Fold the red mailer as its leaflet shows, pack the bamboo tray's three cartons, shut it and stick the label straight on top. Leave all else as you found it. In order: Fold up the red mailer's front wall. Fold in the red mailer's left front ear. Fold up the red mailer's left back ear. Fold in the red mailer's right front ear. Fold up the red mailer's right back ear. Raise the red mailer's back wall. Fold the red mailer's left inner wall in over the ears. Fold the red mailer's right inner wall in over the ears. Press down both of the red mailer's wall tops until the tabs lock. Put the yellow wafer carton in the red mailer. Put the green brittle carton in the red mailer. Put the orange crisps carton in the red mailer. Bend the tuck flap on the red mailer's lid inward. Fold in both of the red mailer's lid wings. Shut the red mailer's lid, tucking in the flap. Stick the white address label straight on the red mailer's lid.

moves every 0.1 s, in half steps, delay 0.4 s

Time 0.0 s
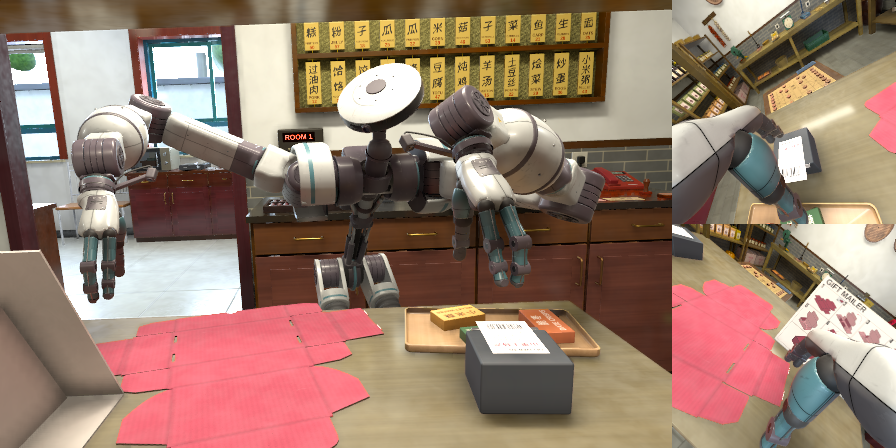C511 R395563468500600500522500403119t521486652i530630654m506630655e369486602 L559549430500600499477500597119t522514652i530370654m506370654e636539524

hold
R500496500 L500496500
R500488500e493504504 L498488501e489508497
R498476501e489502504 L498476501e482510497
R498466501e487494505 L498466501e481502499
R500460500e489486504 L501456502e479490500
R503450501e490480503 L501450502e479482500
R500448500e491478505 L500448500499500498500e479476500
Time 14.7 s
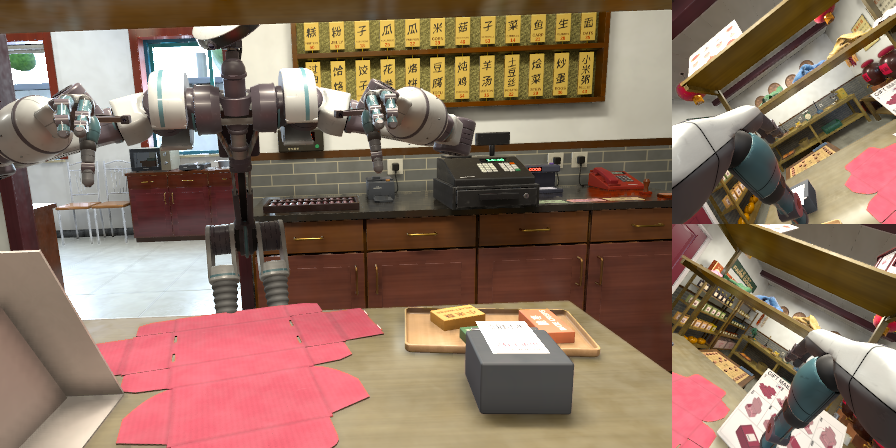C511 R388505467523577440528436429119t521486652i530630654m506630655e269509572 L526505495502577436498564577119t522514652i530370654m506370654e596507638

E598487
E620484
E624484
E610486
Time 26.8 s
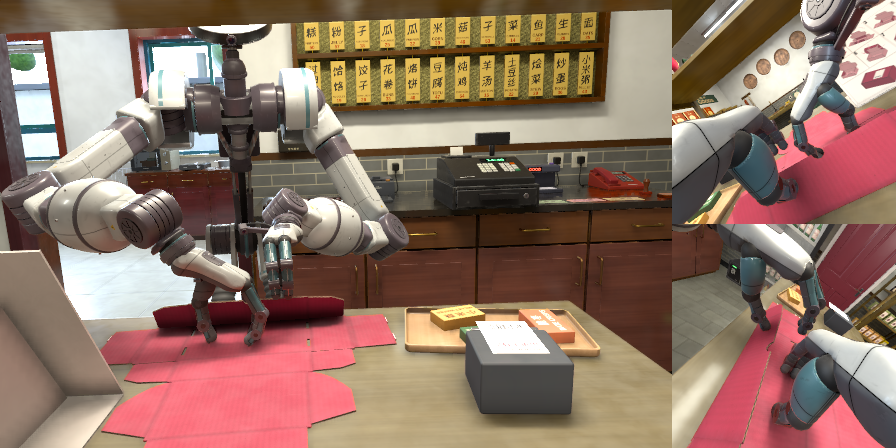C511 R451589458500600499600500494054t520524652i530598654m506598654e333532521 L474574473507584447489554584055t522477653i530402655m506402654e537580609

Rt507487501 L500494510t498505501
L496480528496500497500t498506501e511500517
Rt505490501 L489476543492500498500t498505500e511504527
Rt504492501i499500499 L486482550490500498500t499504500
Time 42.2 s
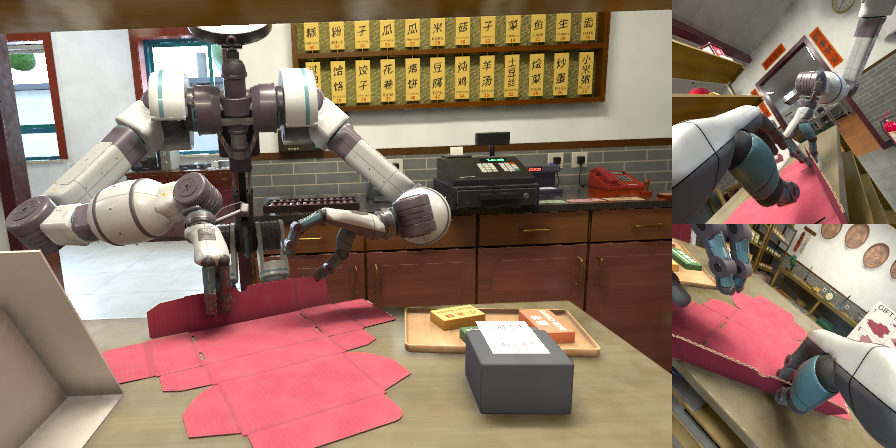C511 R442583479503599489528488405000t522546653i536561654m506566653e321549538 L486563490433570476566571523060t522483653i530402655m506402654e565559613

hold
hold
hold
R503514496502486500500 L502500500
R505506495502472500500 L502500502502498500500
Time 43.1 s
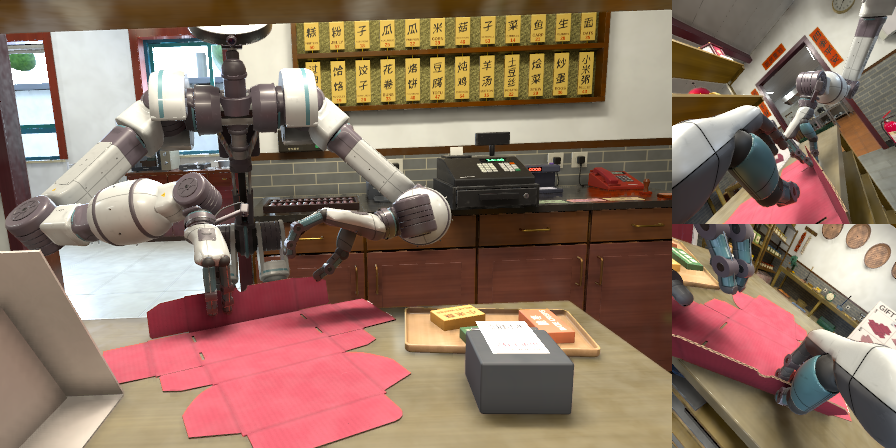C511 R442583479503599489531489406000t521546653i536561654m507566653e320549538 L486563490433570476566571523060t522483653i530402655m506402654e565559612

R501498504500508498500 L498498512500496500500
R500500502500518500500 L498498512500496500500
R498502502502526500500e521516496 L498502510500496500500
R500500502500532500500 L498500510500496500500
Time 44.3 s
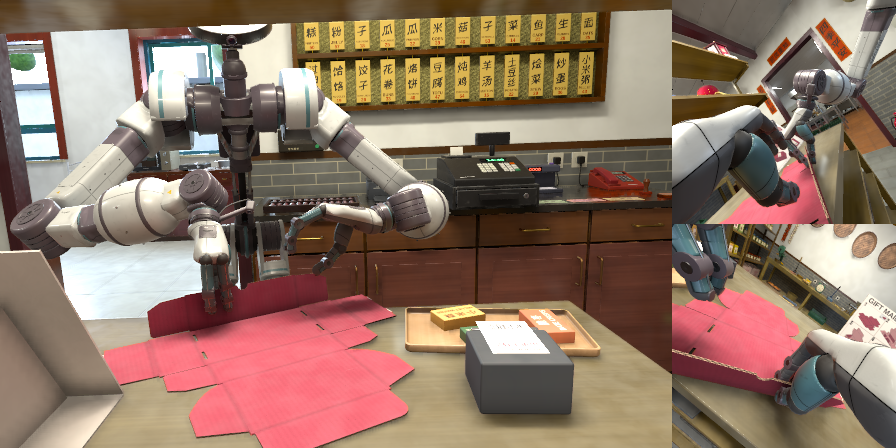C511 R442582479503599490515489402000t521545653i537559654m507568654e326552538 L486561495436571471565571529060t522483653i530402655m506402654e569557621

R498524500
R500524500502500502500m500492497 L500502500
Rt505528489i493486494
hold
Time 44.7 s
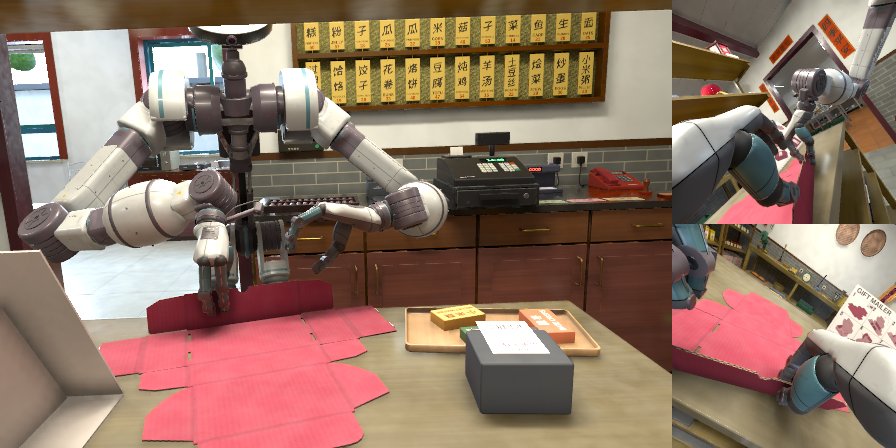C511 R442583479501599490504490401000t519546653i531561654m506568654e329554537 L486561497436571470564570531060t522483653i530402655m506402654e570556625

R500522498
hold
L497504504
L494510519
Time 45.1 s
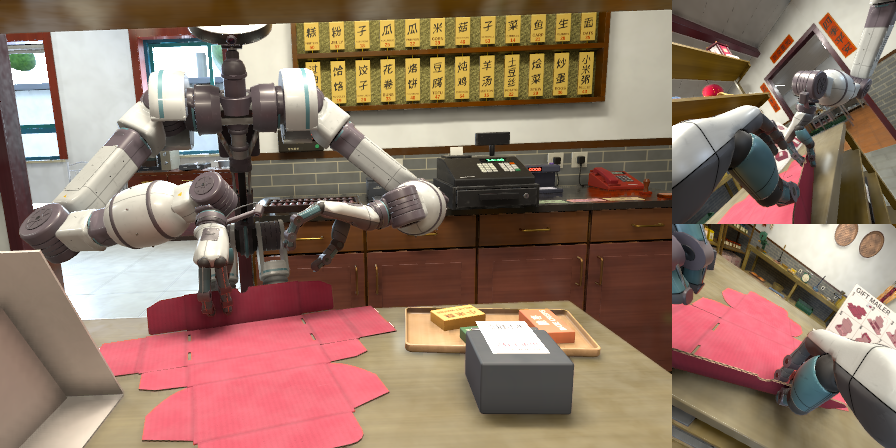C511 R442583479501599489504489401000t519545653i536559653m506567653e329554538 L485560499437571468563571532060t522483653i530402655m506402654e570556626

L493524523
L496544511e492512521
L498560498e483520511
L502566492e480524508
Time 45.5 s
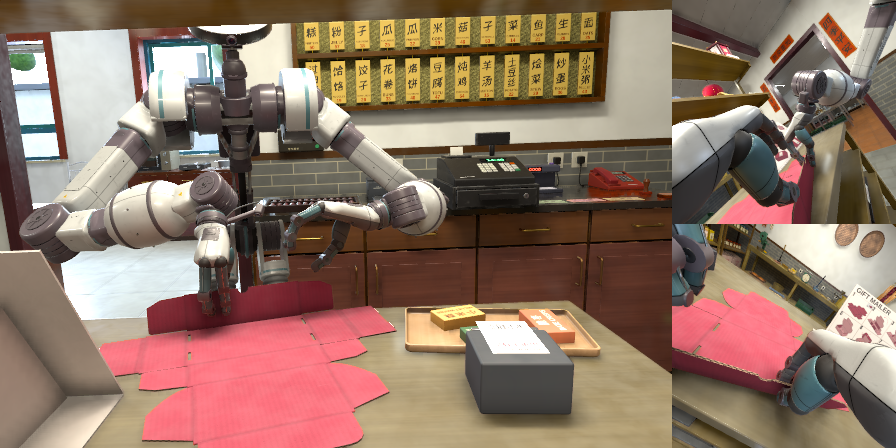C511 R442583479501599489504489401000t518546653i533560654m505567653e330554538 L485561499437571468563571531060t522483653i530402655m506402654e570556626

L512550480e483520494
L530518455500500500500e490508469
L536490432e493498445
L526482422e491496435
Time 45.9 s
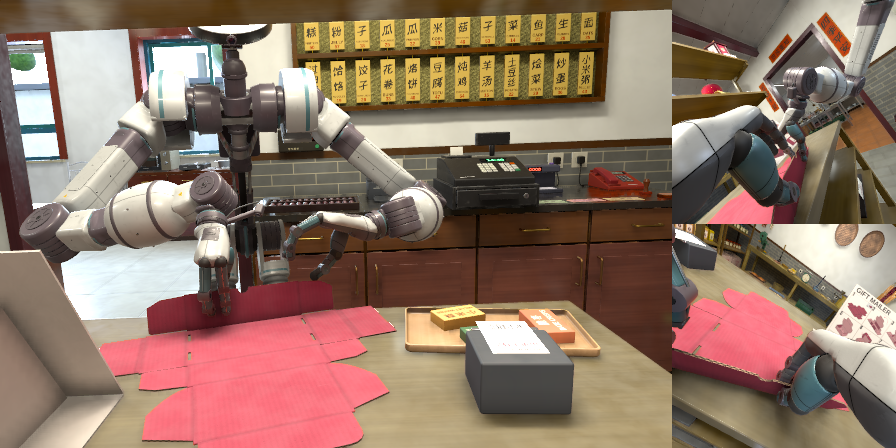C511 R442583479501599489504489401000t518546653i533560654m505568653e330554538 L484569502437571468563571531060t522483653i530402655m506402654e569559630

L505484426e485498432
L487486434500502498500e483498435
L468490446500506500500t498499500e478502438
L456494458500510500500
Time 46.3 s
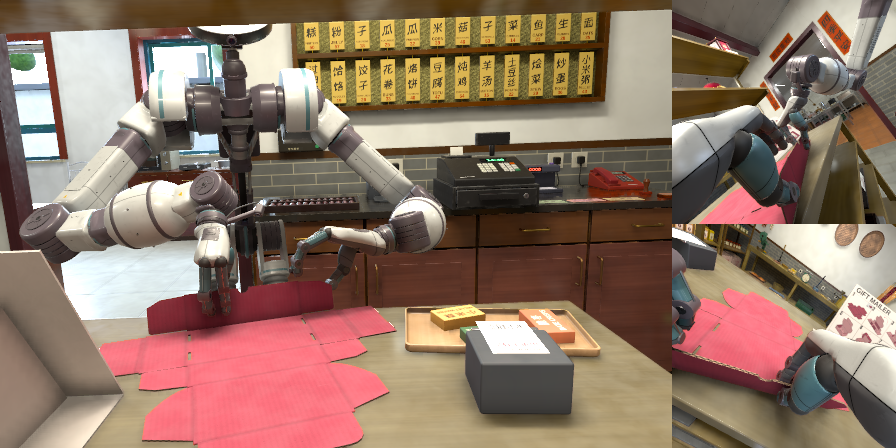C511 R442583479501599489504489401000t518546653i533560654m505568653e330554538 L489574495436570468563571531060t522483653i530402655m506402654e566561625

L447500469500512500500
L441500478500514500500t498499500
L438506491500514500500
L437510507500512500500t499498499
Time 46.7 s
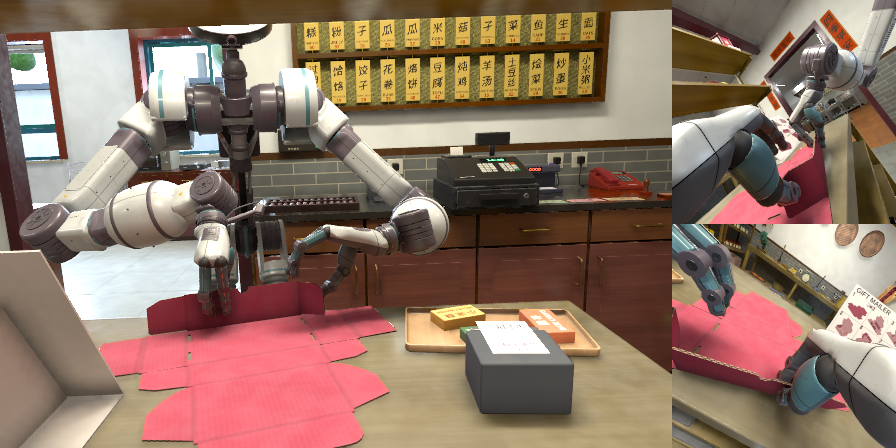C511 R442583479501599489504489401000t518546653i533560654m505568653e330554538 L487570482436570470564571530061t523483653i530402655m506402654e562561611

L445512519500508500500e490506498
L459510522500504500500e498504508
L479506514500502500500t501499500
L493506505
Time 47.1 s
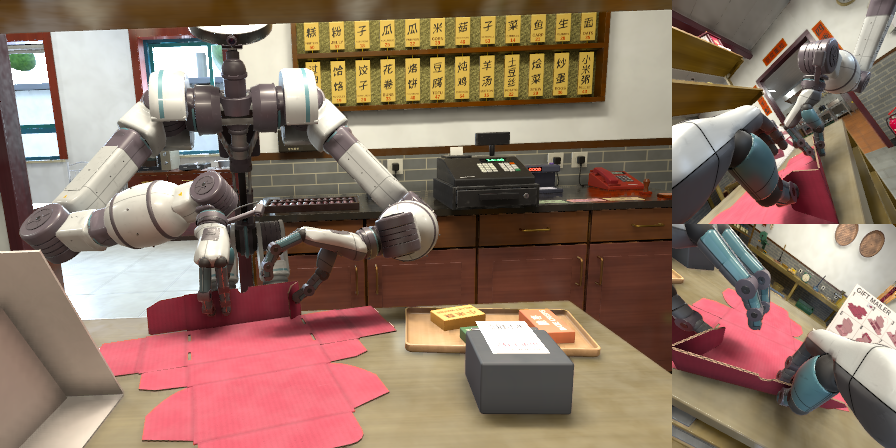C511 R442583479501599489504489401000t518546653i533560654m505567653e330554538 L475570478433570477566571523060t520483653i530402655m506402654e555563600

L517500487500498500500
L543494470500496500500t502500501
L561492470500492500500
L571492482502486500500
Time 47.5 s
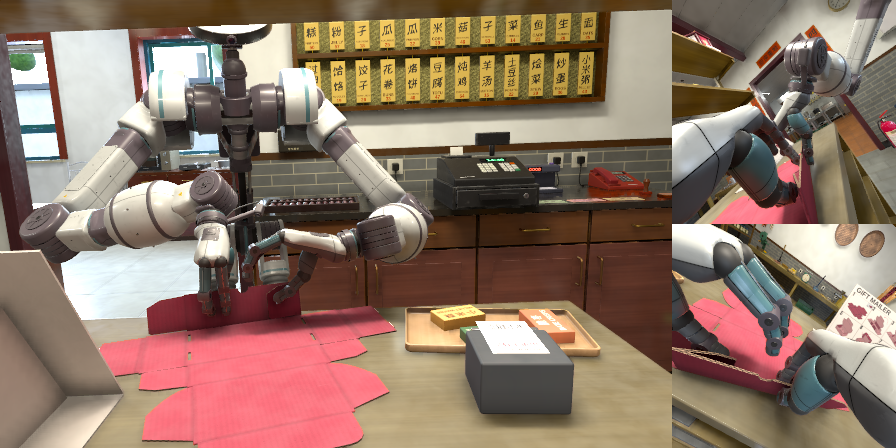C511 R442583479501599489504489401000t518546653i533560654m505568653e330554538 L466572482432571479568571521059t520482653i530402655m506402654e554564601

L571490500502484500500t501501500
L564484515500484500500t500501500e541484551
L549462522500486500500
L533428519500490500500
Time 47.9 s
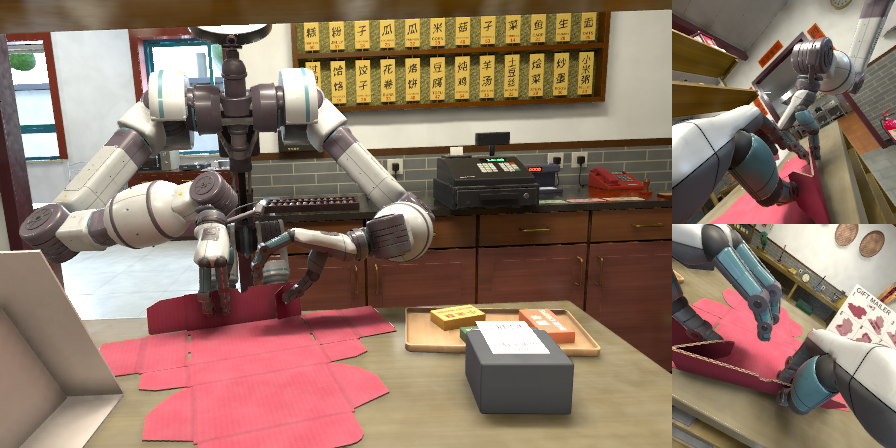C511 R442583479501599489504489401000t518546653i533560654m505567653e330554538 L471571479433571478567571522059t521481653i530402655m506402654e555563600

L518426514
L505460503500498500500
L500494498
hold
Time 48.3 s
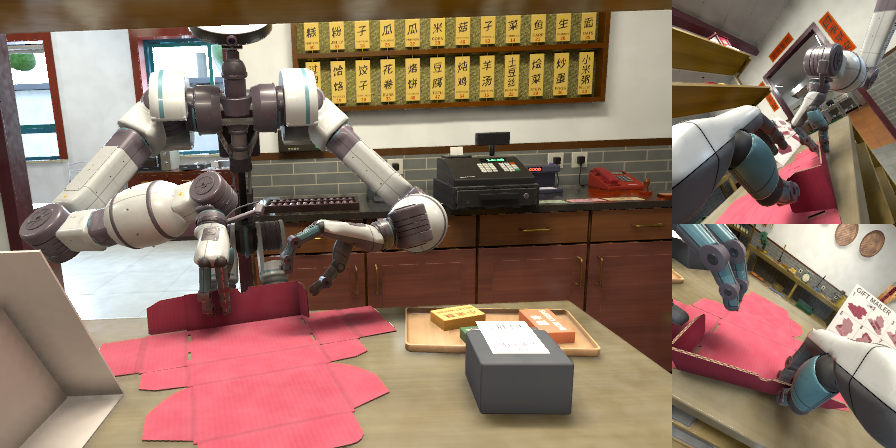C511 R442583479501599489504489401000t518546653i533560654m505567653e329554538 L486566481436571470564571530060t522482653i530402655m506402654e563560609

hold
hold
hold
L499506494
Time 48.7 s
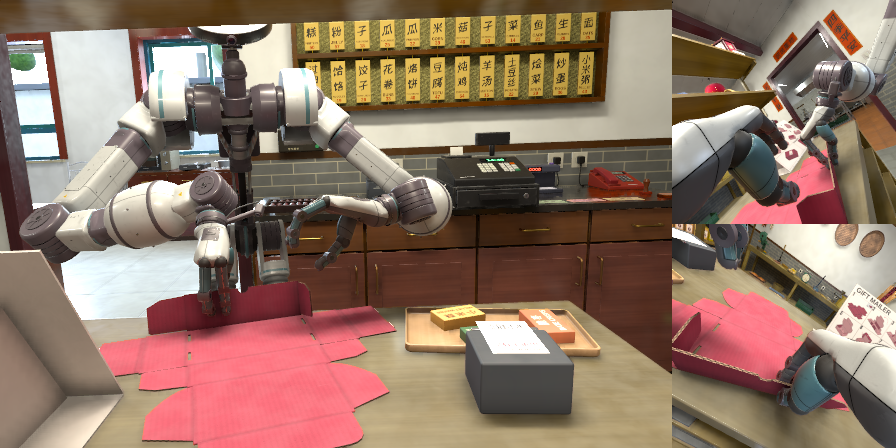C511 R442583479501599489504489401000t518546653i533560654m505567653e330554538 L488555483437571468563571532060t522482654i530402655m506402654e567556612

hold
hold
hold
L528504461500502498500t500503500i500496500m500496500e499488467
L557504424503506495500t500505500i500495500m500495500
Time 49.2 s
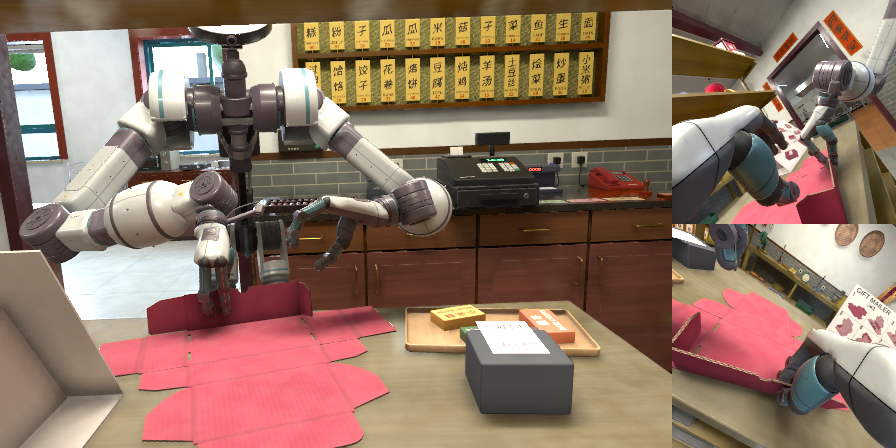C511 R442583479501599489504489401000t518546653i533560654m505567653e330554538 L488556483437571468563571531060t522482654i530402655m506402654e567556611

L571504402503506495500m500495500
L569510404504506493500
L565514411504506493500i500499500e478466410
L560514416504506493500e477460412
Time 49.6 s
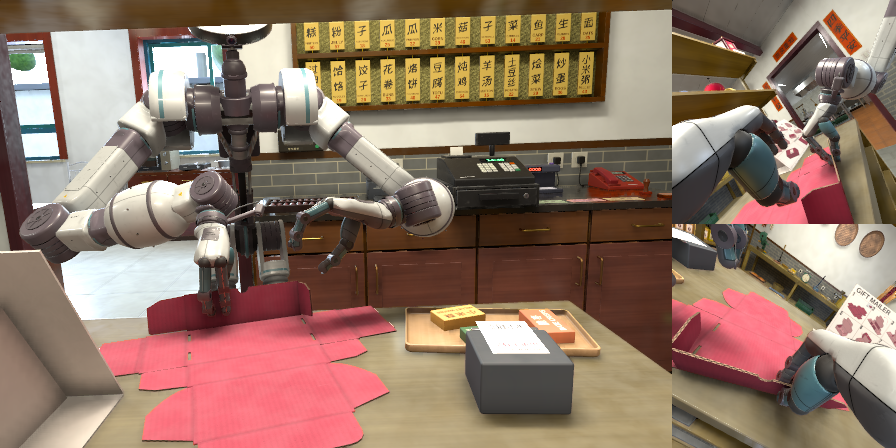C511 R442583479501599489504489401000t518546653i533560654m505568654e330554538 L490556481437571469564570531061t522483654i530402655m506402654e567556609

L552518427e477466424
L541522439501502494500
R498522498502500500500 L529528459
R498516498502500498500 L515536477501500496500
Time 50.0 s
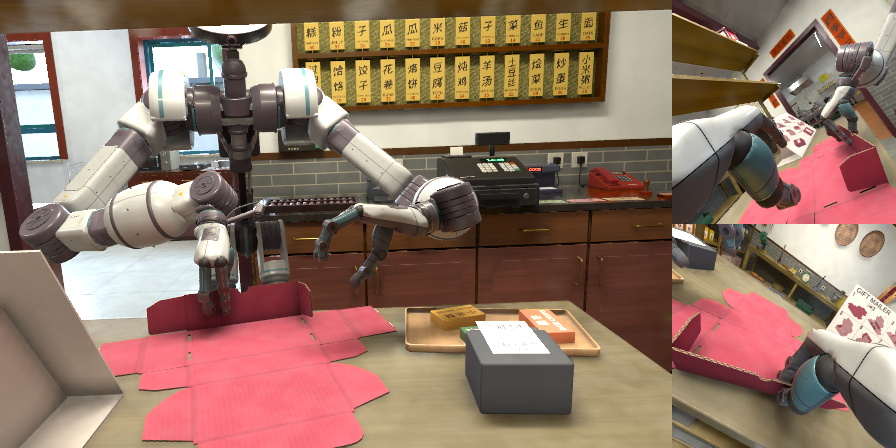C511 R442583479501599489504489401000t518546653i533560654m505567653e330554538 L506558460438574474568567529069t521487654i530397655m506397654e562550590

R496498497504500491500 L502558490
R495474497506500481500e469492510 L497572495
R493450496506500473500i496485492e461486510 L496566499
R492436498506500471500e461484512 L496542501
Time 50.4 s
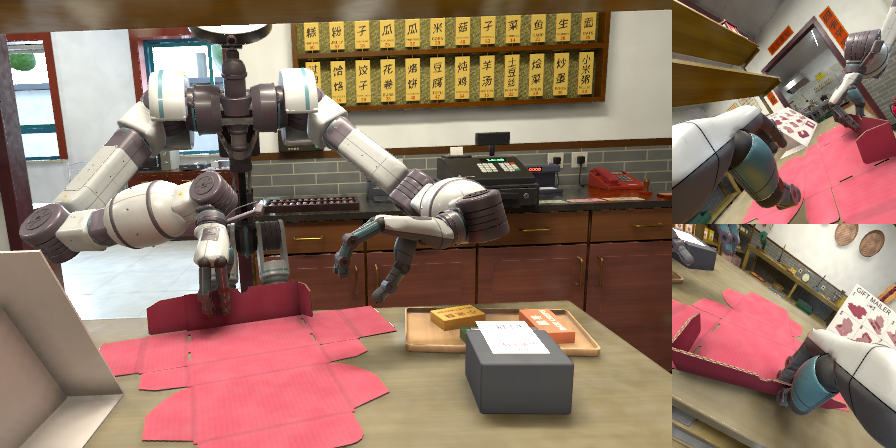C511 R442583479501599489503489401000t518546653i533560654m505567653e330554538 L514562450439576476571565528070t521487653i530397655m506397654e557544576

R494450501505498476500 L498522502
R496468499504498482500 L496508499
R498488500 L483506494
L464504488
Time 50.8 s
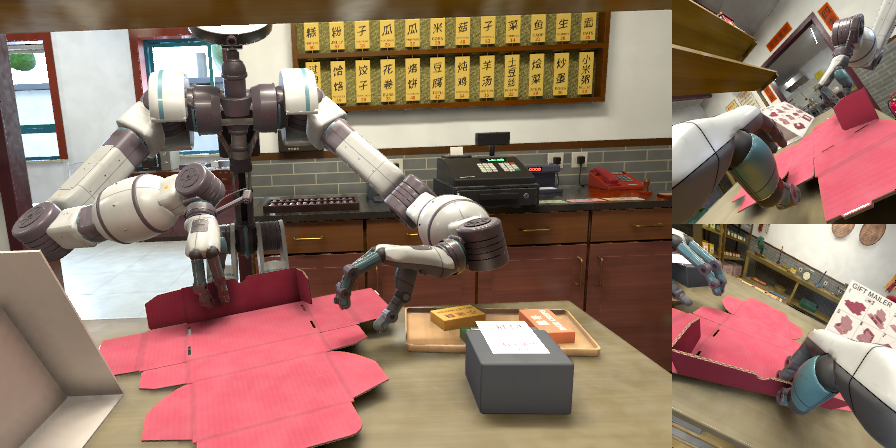C511 R442576479516599492502492400000t519546653i536559654m505567654e325553539 L514575448440576476571565528070t521487653i530397655m506397654e553548575

L446502483
R500504500500500500500 L440502482e482504486
R502512500498500508500 L459500490e492502490
R504520501497500516500
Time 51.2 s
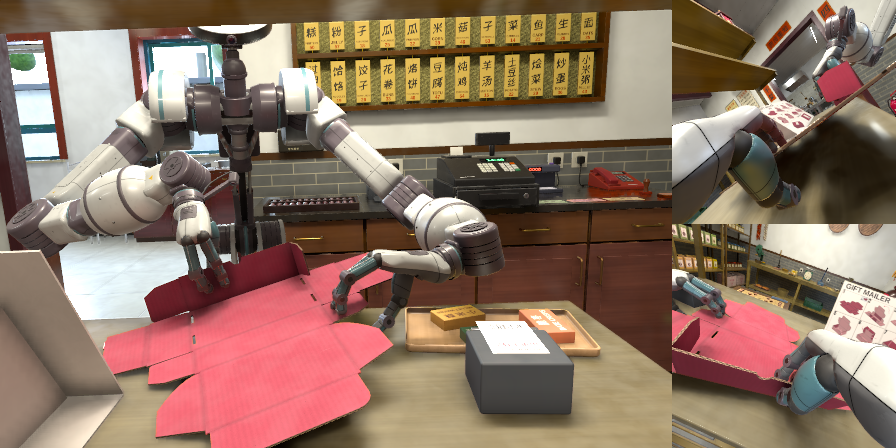C511 R441570479525597495502494400000t519546653i537559653m505567654e320551541 L511577448440576476571565528070t521487653i530397655m506397654e551548574

R508532502495500524500 L500502500
R508538502494500527500
R506544501497500526500
R502546500498502520500i492486493m501491495e525504489 L500502500
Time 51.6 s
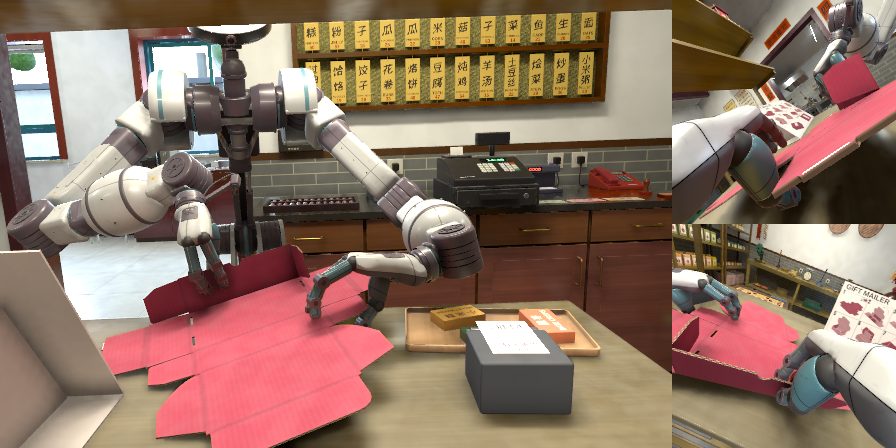C511 R441572479521597494502493400000t519546653i537559653m505568654e321551541 L501576445440577476571564528070t521487653i530397655m506397654e548549572

R502544500498500512500
R500540500
R500526502
hold
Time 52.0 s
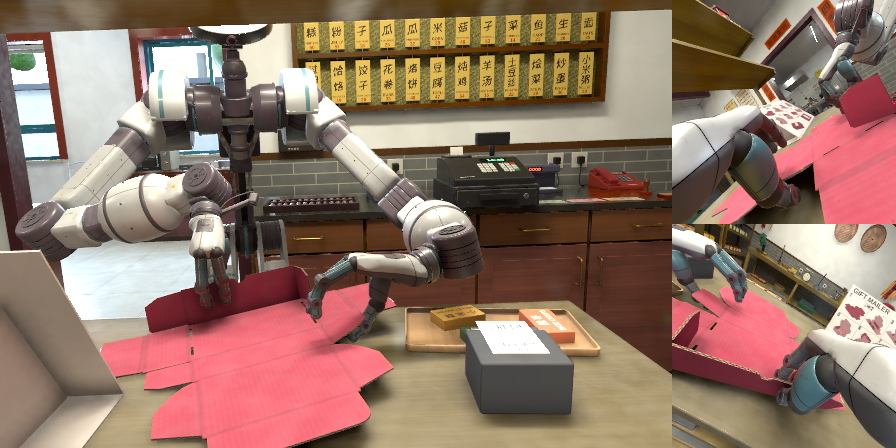C511 R442580479504599491503490401000t519546653i537559653m505568654e328553537 L502577445440576476571565528070t521488653i530397655m506397654e548550572

Lt500499499
hold
hold
L482484488504500493500t500498500
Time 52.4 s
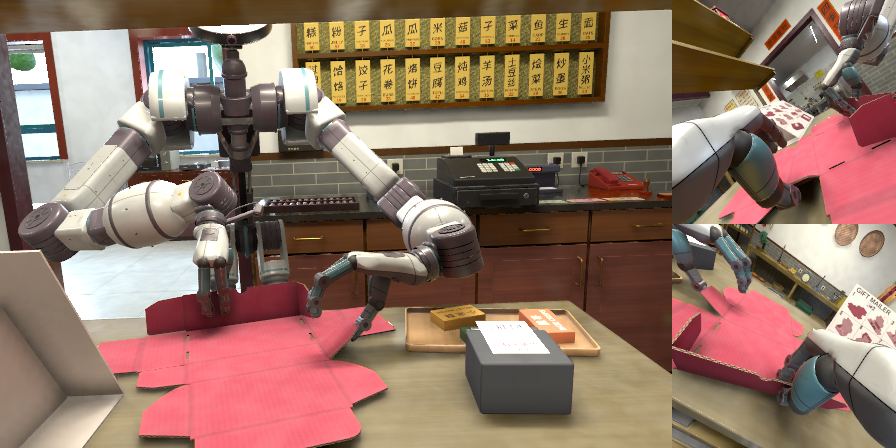C511 R442583479501599489504489401000t518546653i534560654m506568653e329553537 L501576446440576476571565528070t521488653i530397655m506397654e548549572

L463468480507500485500
L448464475508500483500
L441478478506500483500
L437490477505500485500
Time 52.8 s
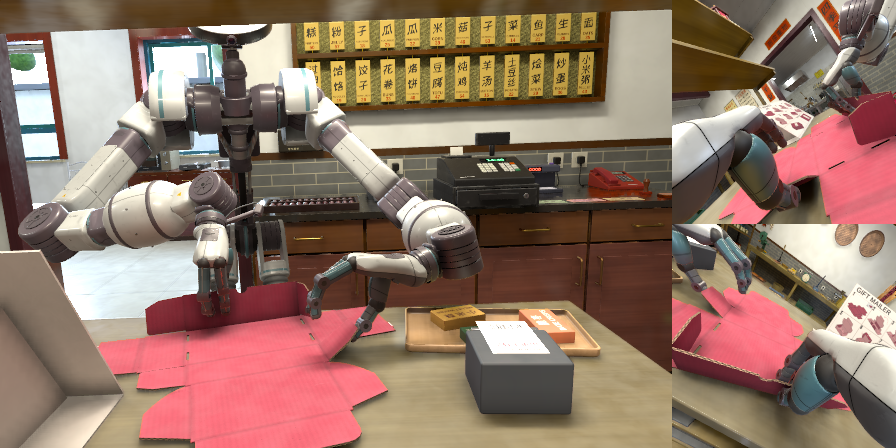C511 R442583479501599489504489401000t518546653i534560653m506568653e329554537 L501577445440576476571565528070t521488653i530397655m506397654e548550572

L435502476505500487500e484482470
L437520477507500487500
L443534478505500487500t500498501
L451548480504500489500
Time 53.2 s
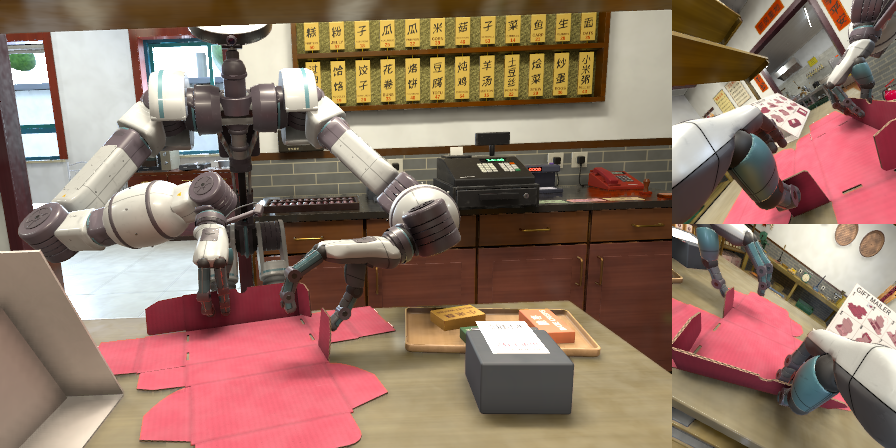C511 R442583479501599489504489401000t518546653i534560653m506568653e329554537 L490571441450584480579554531070t521488653i530397655m506397654e547545567

L462550484
L480534490501500496500
L497510495
L516482501499500504500
